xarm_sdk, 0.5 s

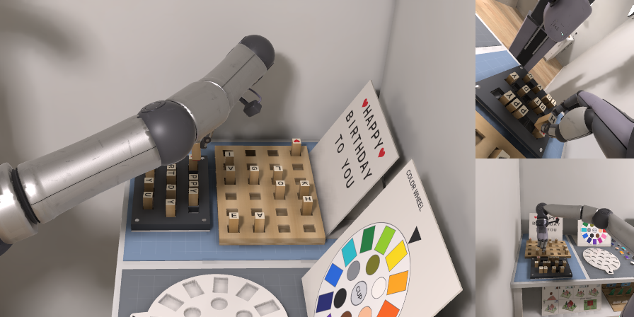R 523 -61 92, 0 0 -100, -78 63 0, 4, tips 13 28 105, 13 52 106, 6 37 56, -8 35 50. Base. Camera -194 -986 927, 53 60 -60, 77 -64 4
arm.set_servo_cartesian([522.6, -61.4, 91.8, -179.9, 0.2, -128.8])
arm.set_gripper_position(44)
arm.move_thumb(12.6, 27.6, 105.1)
arm.move_index(12.9, 52.1, 105.7)
arm.move_middle(5.8, 36.8, 56.2)
arm.move_ring(-8.5, 34.7, 49.7)
base.move(0.0, 0.0, 0.0)

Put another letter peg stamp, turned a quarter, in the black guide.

arm.set_servo_cartesian([521.0, -56.5, 86.4, -181.1, 0.3, -126.9])
arm.set_gripper_position(0)
arm.move_thumb(13.0, 34.2, 103.5)
arm.move_index(13.8, 45.5, 103.2)
arm.move_middle(5.7, 36.7, 56.6)
arm.move_ring(-8.4, 34.7, 49.6)
base.move(0.1, 0.0, 0.0)
